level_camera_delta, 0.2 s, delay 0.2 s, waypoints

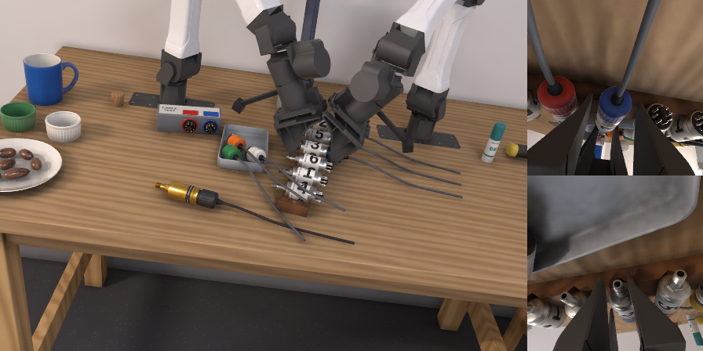R 139 609 1051, 47 87 -13, 26 1 97, 25. L 234 600 1029, -54 83 13, -25 -1 -97, 49. Camera 637, 7 55 83, 99 -13 0

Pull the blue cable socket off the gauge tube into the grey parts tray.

R503514501500499500499 L497511501500500500500
